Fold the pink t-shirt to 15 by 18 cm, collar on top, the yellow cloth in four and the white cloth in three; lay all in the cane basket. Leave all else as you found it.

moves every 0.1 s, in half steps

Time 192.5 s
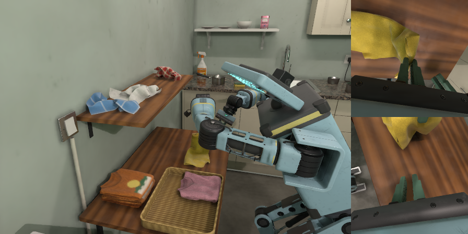C522 R555659577447577464416461538014e650617636 L533651552505598520524480595007e532607465

L509504540511500497500
L511502543513500498500
L512500543513500498500
L512500545514500496500
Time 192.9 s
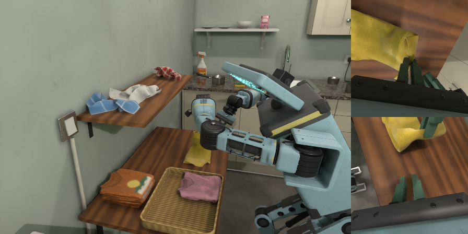C522 R555659577447577464416461538014e650617636 L535651561507596528523471593007e534610469

L511502543511500497500
L508502536509500496500
L507500527509500498500
L504500516
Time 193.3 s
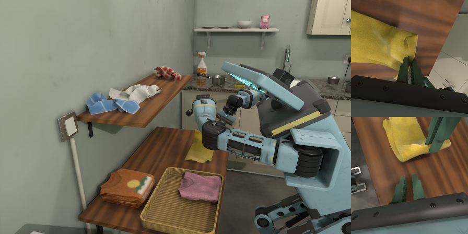C522 R555659577447577464416461538014e650617636 L537652569509593535523463590007e536612474

L502500507
hold
hold
hold
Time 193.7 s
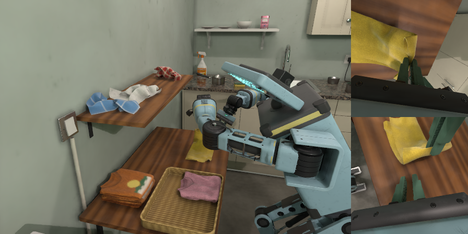C522 R555659577447577464416461538014e650617636 L537652570509593536523463590007e536612474

Le499488498
Le499476496
Le500474494
Le501478498
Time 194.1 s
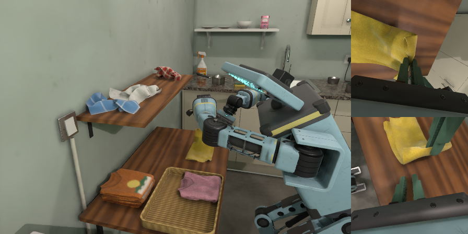C522 R555659577447577464416461538014e650617636 L537652570509593536523463590007e536609474

L499494498501500498500
L498484493502500499500
L500474487
L499464483
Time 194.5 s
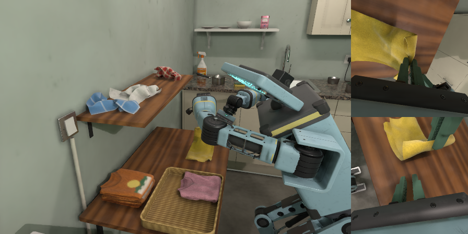C522 R555659577447577464416461538014e650617636 L537647568510592537523462590007e535606472

L499454483502500499500
L499450483
L499448483502500499500
L500448485502500499495
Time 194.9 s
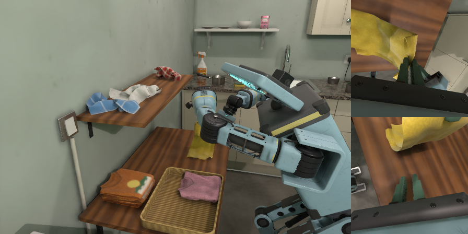C522 R555659577447577464416461538014e650617636 L537636564510591539522460589006e534602468

L501446490
L502446494
L502446494
L504446495498500501500
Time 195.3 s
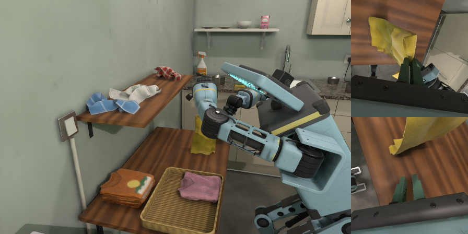C522 R555659577447577464416461538014e650617636 L537625562510591539522460589005e535596467

L501446496
L503448497498500501500e515464506
L503452497
L501460498498500499500
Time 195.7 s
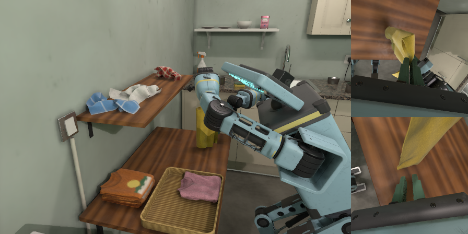C522 R555659577447577464416461538014e650617636 L538613562510592538522461589005e538589469

L500474500498500499500
L500484500
hold
hold
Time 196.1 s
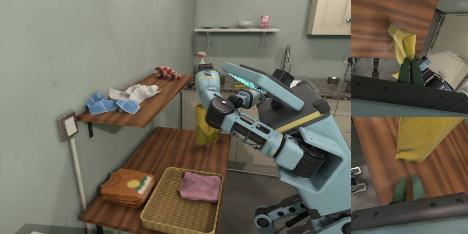C522 R555659577447577464416461538014e650617636 L538610562510592537523462590005e540587470

hold
hold
hold
hold
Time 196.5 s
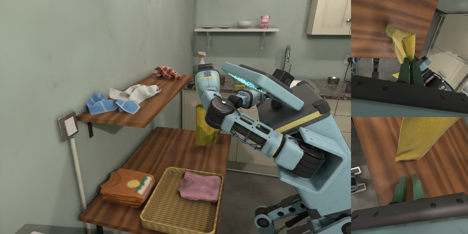C522 R555659577447577464416461538014e650617636 L538611562510592537522462590005e539587470

hold
hold
hold
hold
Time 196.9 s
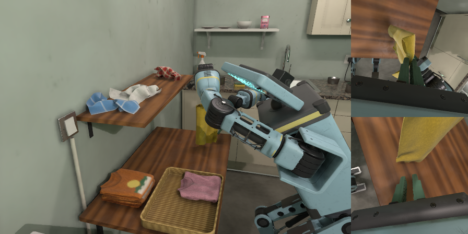C522 R555659577447577464416461538014e650617636 L538611562510592537522462590005e539587470

hold
hold
hold
hold
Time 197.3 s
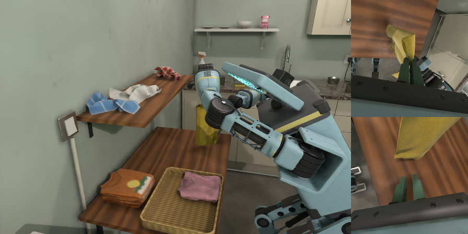C522 R555659577447577464416461538014e650617636 L538611562510592537522462590005e539587470

hold
hold
hold
hold
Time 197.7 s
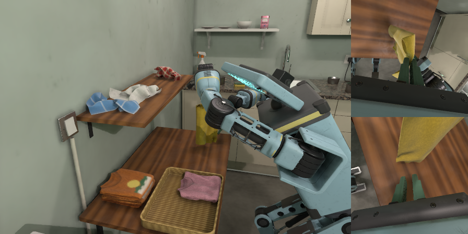C522 R555659577447577464416461538014e650617636 L538611562510592537522462590005e539587470

hold
hold
hold
hold
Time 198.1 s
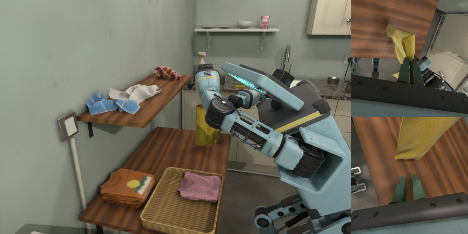C522 R555659577447577464416461538014e650617636 L538611562510592537522462590005e539587470

hold
hold
hold
hold
